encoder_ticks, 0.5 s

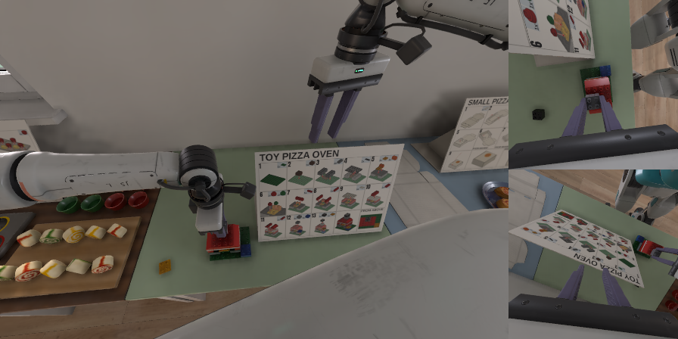R joints 123 62 -104 110 -71 99 -132, 399 -301 317, -1 0 -100, 1 100 0, 44. L joints 88 13 -103 107 -96 78 -10, 351 -1 104, 0 0 -100, -97 25 0, 30. Torso joints 357. Base. Head -20 50. Camera 142 -26 581, 60 -22 -77, -34 -94 0
3445,2757,861,3304,1245,3175,548,44,3051,2197,880,3266,961,2937,1938,30,357,0,0,2048,1821,2616

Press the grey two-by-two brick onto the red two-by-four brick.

3444,2756,860,3303,1245,3175,547,44,3040,2194,870,3260,948,2928,1932,18,357,0,0,2048,1823,2616
